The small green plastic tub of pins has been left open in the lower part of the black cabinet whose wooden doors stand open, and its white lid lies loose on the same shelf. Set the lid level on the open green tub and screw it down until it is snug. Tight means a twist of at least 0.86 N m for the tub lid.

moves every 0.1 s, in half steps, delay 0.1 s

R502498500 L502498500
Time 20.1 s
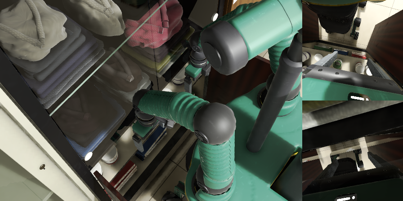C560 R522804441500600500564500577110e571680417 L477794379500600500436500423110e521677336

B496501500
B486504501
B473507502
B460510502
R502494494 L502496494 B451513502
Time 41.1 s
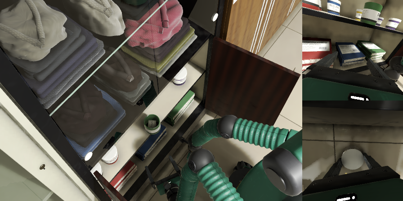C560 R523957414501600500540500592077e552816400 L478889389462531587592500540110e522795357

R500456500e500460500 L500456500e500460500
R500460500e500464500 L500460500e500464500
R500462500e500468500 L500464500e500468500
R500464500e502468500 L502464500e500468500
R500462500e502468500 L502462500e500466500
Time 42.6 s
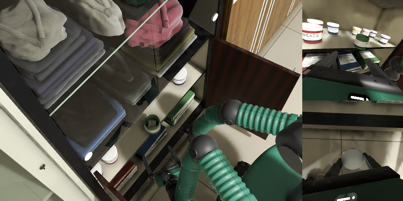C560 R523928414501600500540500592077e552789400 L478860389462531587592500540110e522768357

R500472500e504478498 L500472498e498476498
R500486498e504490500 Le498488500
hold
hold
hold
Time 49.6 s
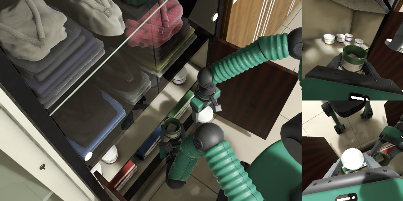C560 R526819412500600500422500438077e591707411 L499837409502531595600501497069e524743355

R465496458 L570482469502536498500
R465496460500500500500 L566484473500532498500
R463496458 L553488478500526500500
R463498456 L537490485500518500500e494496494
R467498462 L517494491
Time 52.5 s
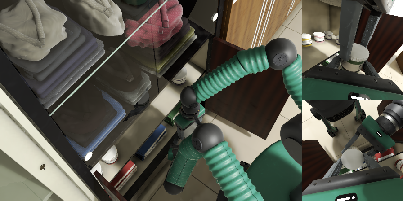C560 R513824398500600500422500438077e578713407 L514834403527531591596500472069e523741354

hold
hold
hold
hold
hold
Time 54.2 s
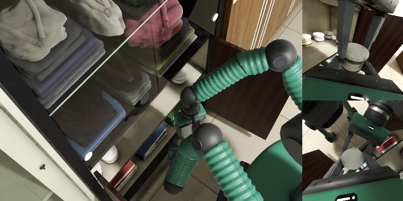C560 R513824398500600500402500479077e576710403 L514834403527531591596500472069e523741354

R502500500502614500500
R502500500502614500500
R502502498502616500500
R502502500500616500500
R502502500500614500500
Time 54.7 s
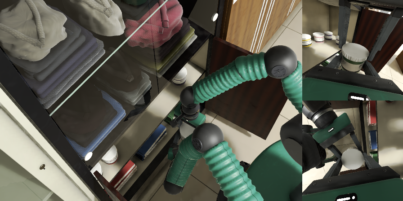C560 R513825398500600500424500565077e574708396 L514834403527531591596500472069e523741354

R502500500502614500500
R502500498502614500500
R502502498502614500500
R502502500502614500500
R502502500502616500500
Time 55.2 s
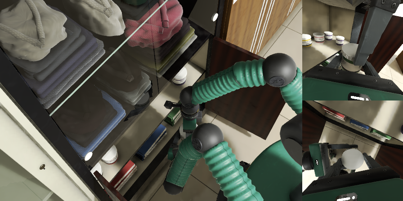C560 R513825398501600500526500597077e571706387 L514834403527531591596500472069e523741354

R504502500502616500500
R504502498502614500500
R502502498502612500500
R502502498502604500500
R502500498502592500500
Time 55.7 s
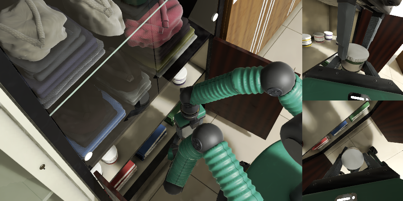C560 R513825399500600500592500538077e569706381 L514834402527531591596500472069e523741354

R504500498502576500500
R502502498502564500500
R502502500502554500500
R502502500502544500500
R502500498502534500500e496502498
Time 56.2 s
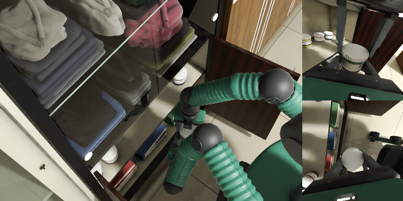C560 R513825399500600500595500470077e568706375 L514834403527531591596500472069e523741354

R502500498502528500500
R502502498500526500500
R502502500500526500500
R502500498502526500500e498502502
R502500498502526500500
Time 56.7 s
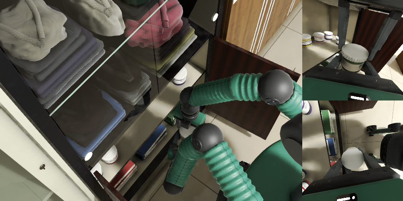C560 R513825399500600500586500449077e567706375 L514834403527531591596500472069e523741354

R502502500500526500500
R502502500500526500500
R502502498502526500500e498504500
R502502498502526500500
R502502500500528500500
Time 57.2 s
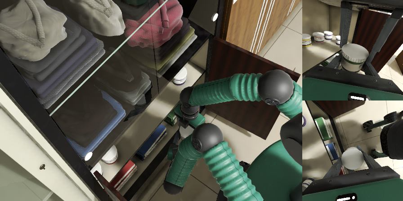C560 R513825398501600500572500430077e568706376 L514834402528530591596500471069e523741354

R502500500500528500500
R502500498502530500500e498502504
R500502498502530502500
R500502500500524502500
R500502500500520500500
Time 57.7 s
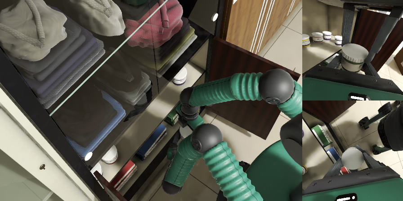C560 R513825398500600500557500418077e568706376 L514834402529531590595500469069e523741354

R500500500502518500500
R500502500502518500500
R500502500500518502500
R500502500500518502500
R502496500500498500500 L502496500500500500500
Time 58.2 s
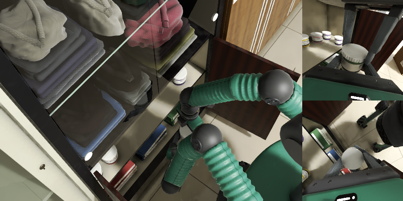C560 R513825398500600500550500414077e568706375 L514834402530531590595500468069e523741354

hold
R502498498 L502498498
hold
hold
R502498498500498500519
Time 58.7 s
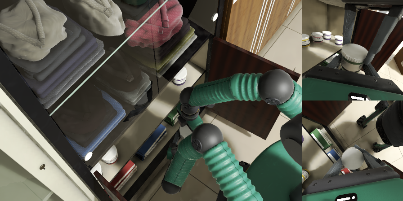C560 R513825398501600500551499414077e568706376 L514834402529531590595500469069e523741354

hold
L500498498500502500500
R500496500
R500496500500500500507
R500488500 L498500500500498500500
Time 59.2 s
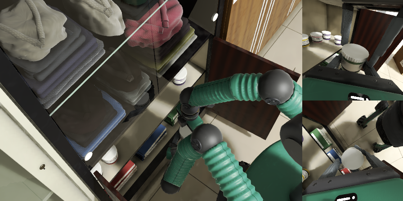C560 R513825398501600500552499414102e568706376 L514834402531531590595499468069e522742354

R502480500500500502507 L492506503500496500500
R500474500 L482514505500496500500
R502474500 L474520506500494502500
R508476505 L467526508500490502500
R519480511 L463530511500490500500
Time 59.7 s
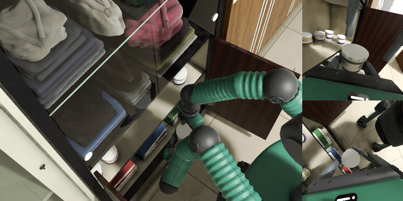C560 R513820398500600500552500414110e570704375 L510838404527531591596500472069e521745354

R529484518 L459530513500488500500
R538486523 L455530513500488502500
R544488529 L455526515500488502500
R544488529 L453522515500486500500
R536492522 L447514522500484500500
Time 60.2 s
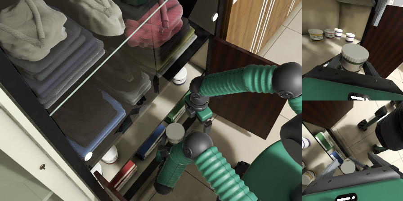C560 R523817405500600500552500415110e577699377 L497847408517530594598500482069e516754353

R525494514 L442510526498484500500
R513496507 L430508533498482502500
L421506540500480502500
R502496500 L417504544500478500500
L415504544500476500500
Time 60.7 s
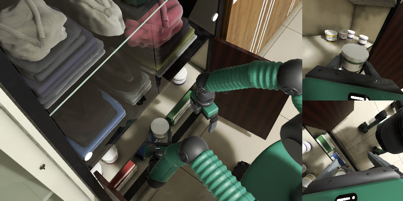C560 R526816407500600500552500414110e579698378 L478850418502531595600500498069e512759351

L419504544498478502500
L425504541498480502500
L438506534500484500500
L454508527500490500500
L469510520
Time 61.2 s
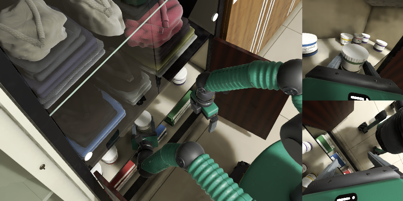C560 R526816407500600500552500414110e579698378 L461853428489531594599500512069e510767349

L479514515
L487516509
L490514505
L496508502
L500502500
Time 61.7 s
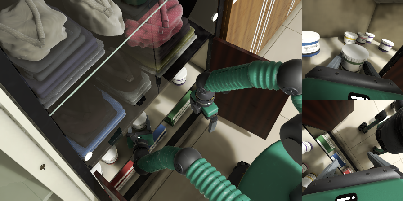C560 R526816407500600500552500414110e579698378 L457857430488531594599500513069e509773348

hold
L502498500
hold
hold
L502496500500500500527
hold
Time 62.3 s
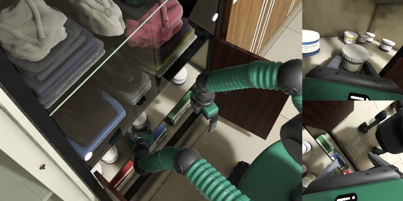C560 R526816407500600500552500414110e579698378 L457858431488531594599500513069e509774348

hold
hold
L500496496500500500505
L499496484500498500500
L500494468500498500504
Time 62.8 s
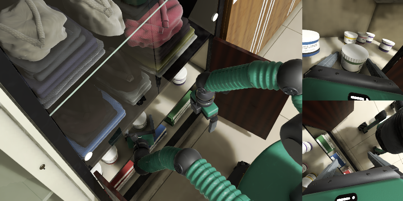C560 R526816407500600500552500414110e579698378 L457858430488531594599500513101e509774348

L502490448
L505486433500500500505
L513484431e487464491
L521482434500500500500
L536478437
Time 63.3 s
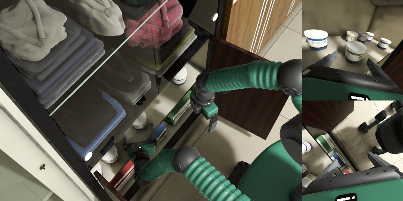C560 R526816407500600500552500414110e579698378 L458856417486532594599500514110e507767347

L550470440
L562464440
L564460441e521456513
L555466452e527472518
L540474467e521486515
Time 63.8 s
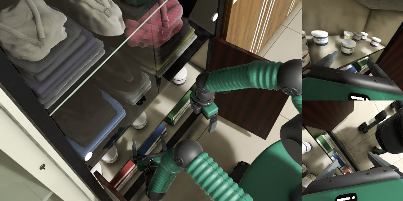C560 R526816407500600500552500414110e579698378 L472848399486532594599500515110e511753349

L523484482
hold
hold
hold
hold
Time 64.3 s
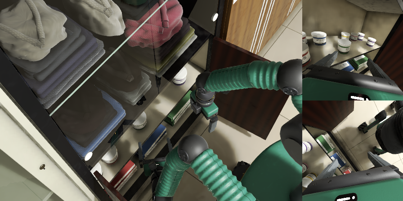C560 R526816407500600500552500414110e579698378 L476845396486532594599500514110e512753350

hold
hold
hold
hold
hold
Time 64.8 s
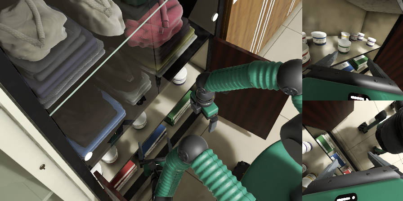C560 R526816407500600500552500414110e579698378 L476845396486531594599500514110e512753350

hold
hold
hold
hold
hold
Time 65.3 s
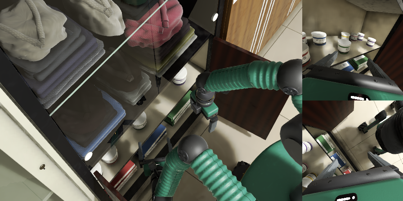C560 R526816407500600500552500414110e579698378 L476845396486531594599500514110e512753350

done
